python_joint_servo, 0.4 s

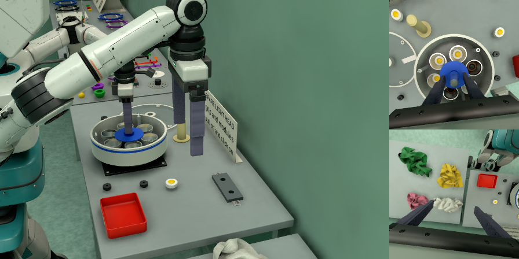R joints 145 44 -126 58 -61 115 -172, 462 -423 403, 0 0 -100, 0 100 0, 128. L joints 103 46 -98 113 -81 87 57, 414 186 120, 0 0 -100, -15 -99 0, 54. Torso joints 365. Camera 246 -1251 866, 24 85 -47, 96 -27 0
right.servo_j([2.533, 0.762, -2.193, 1.006, -1.071, 2.008, -3.000])
right.gripper.move(0.128)
left.servo_j([1.799, 0.809, -1.718, 1.972, -1.419, 1.527, 0.994])
left.gripper.move(0.054)
torso.move(0.365)

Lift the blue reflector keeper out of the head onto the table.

left.servo_j([1.766, 0.812, -1.735, 1.979, -1.455, 1.497, 0.998])
